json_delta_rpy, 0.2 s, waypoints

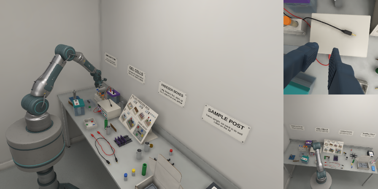R 630 264 1105, 31 13 -94, -14 -97 -18, 25. Base. Camera -20 -1203 1920, 55 70 -45, 81 -58 8

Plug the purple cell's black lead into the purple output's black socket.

{"arm": {"position": {"x": -1.5, "y": -1.7, "z": -13.9}, "rotation": {"roll": -0.3, "pitch": 0.0, "yaw": 0.2}}, "base": {"forward": 0.2, "left": -0.4, "turn_left": 0.0}}
